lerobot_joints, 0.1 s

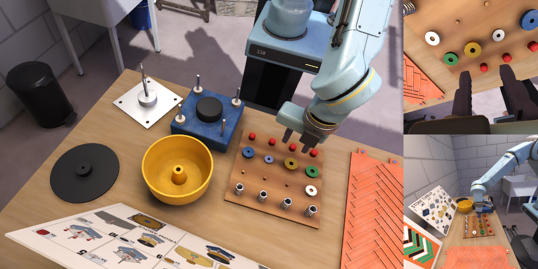R joints -21 44 -11 85 -7 61 2, 626 140 115, 0 0 -100, -21 -98 0, 35. Torso joints 540. Base. Camera 1013 39 605, -54 -20 -82, -38 93 3
{"j1.pos": -20.7, "j2.pos": 44.0, "j3.pos": -11.0, "j4.pos": 85.1, "j5.pos": -6.9, "j6.pos": 60.9, "j7.pos": 2.3, "grip.pos": 49, "t1.pos": 540.3, "forward.pos": 0.0, "left.pos": 0.0, "turn_left.pos": 0.0}

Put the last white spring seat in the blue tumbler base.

{"j1.pos": -22.9, "j2.pos": 51.2, "j3.pos": -10.6, "j4.pos": 75.2, "j5.pos": -7.2, "j6.pos": 63.9, "j7.pos": 4.8, "grip.pos": 49, "t1.pos": 540.3, "forward.pos": 0.0, "left.pos": 0.0, "turn_left.pos": 0.0}
